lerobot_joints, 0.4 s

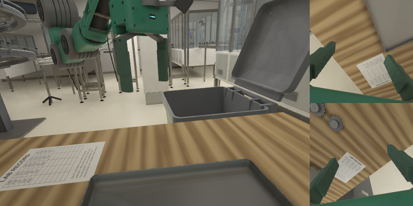R joints -32 24 83 12 108 164 171, 472 68 1138, -1 3 -100, -54 -84 -2, 104. L joints 38 -2 92 30 108 164 -63, 408 542 1089, 5 0 -100, 74 -68 3, 104. Torso joints 316. Camera 744 531 1157, -94 6 -33, 9 99 -6
{"right_j1.pos": -32.0, "right_j2.pos": 24.1, "right_j3.pos": 82.6, "right_j4.pos": 12.0, "right_j5.pos": 107.8, "right_j6.pos": 163.9, "right_j7.pos": 171.3, "right_grip.pos": 100, "left_j1.pos": 37.6, "left_j2.pos": -1.9, "left_j3.pos": 91.8, "left_j4.pos": 30.4, "left_j5.pos": 107.5, "left_j6.pos": 163.9, "left_j7.pos": -63.5, "left_grip.pos": 100, "t1.pos": 315.8}

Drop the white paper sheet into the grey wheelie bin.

{"right_j1.pos": -32.0, "right_j2.pos": 23.8, "right_j3.pos": 83.0, "right_j4.pos": 11.9, "right_j5.pos": 107.7, "right_j6.pos": 163.9, "right_j7.pos": 171.2, "right_grip.pos": 100, "left_j1.pos": 36.5, "left_j2.pos": -9.4, "left_j3.pos": 91.9, "left_j4.pos": 39.8, "left_j5.pos": 109.4, "left_j6.pos": 162.1, "left_j7.pos": -61.2, "left_grip.pos": 82, "t1.pos": 315.7}
